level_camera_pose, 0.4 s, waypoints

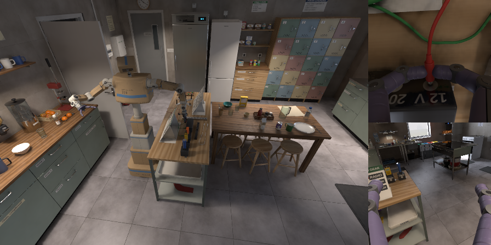R -984 884 1473, 84 7 -54, -54 13 -83, 126, tips 0 -74 146, 0 74 147. L -3 1294 1844, 10 100 -1, 15 0 99, 5, tips 0 11 128, 0 -10 129. Base. Camera 1324, -1 58 82, 100 2 0
R254721618584507446446513417126t500500500i500500500 L499823711510600499515500599005t500500500i500500500 B500500500

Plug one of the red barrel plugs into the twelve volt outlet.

L501823711510600499514500599000t500486491i500522484
